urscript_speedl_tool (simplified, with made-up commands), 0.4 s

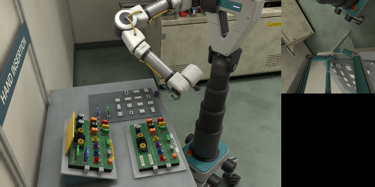R 157 829 1094, -18 75 64, -75 32 -58, 33, tips 0 15 190, 23 14 200, -23 13 200. Base. Camera 892, 0 61 79, 100 1 0

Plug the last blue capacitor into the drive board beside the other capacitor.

speedl(in_tool([-0.053, 0.010, 0.018, 0.00, -0.36, -0.99]), a=5)
rq_move(207)
set_thumb([0.000, 0.000, 0.000])
set_index([0.000, 0.000, 0.000])
set_middle([0.000, 0.000, 0.000])
set_base([0.000, 0.000, 0.000])
